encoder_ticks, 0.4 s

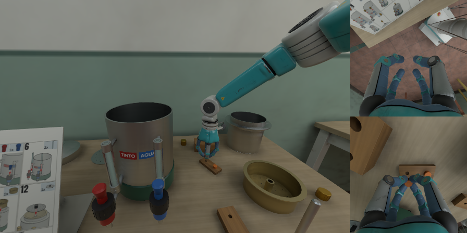R joints 71 57 -107 75 -81 48 71, 484 -395 50, 0 0 -100, -74 67 0, 10, tips 0 -12 122, 11 0 123, 0 12 123, -13 0 123. L joints 61 88 -49 125 -80 92 -42, 354 352 332, -1 -1 -100, -10 -100 1, 30, tips 0 22 123, 22 0 123, 0 -22 123, -22 0 123. Torso joints 502. Base. Camera 156 -48 395, 80 -48 -35, -51 -86 0
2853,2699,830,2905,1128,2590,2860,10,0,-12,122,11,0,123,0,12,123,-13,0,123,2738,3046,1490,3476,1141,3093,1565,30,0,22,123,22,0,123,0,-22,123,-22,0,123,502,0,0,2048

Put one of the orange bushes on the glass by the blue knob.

2970,2791,795,3159,1049,2625,3084,0,0,4,112,-15,0,105,0,-13,105,14,0,106,2738,3047,1490,3475,1141,3093,1564,30,0,22,123,22,0,123,0,-22,123,-22,0,123,502,0,0,2048
